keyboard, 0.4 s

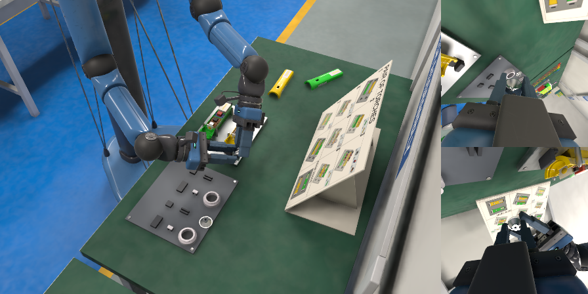R 11 828 694, 95 29 12, -7 -16 98, 26. L 40 830 706, -16 76 -62, 27 -57 -77, 34. Base. Camera 940, -2 75 66, 100 2 0

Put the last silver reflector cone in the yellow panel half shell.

R> a28 r3 s15 k2 q2 j6 L> a4 w4 e4 l2 x6
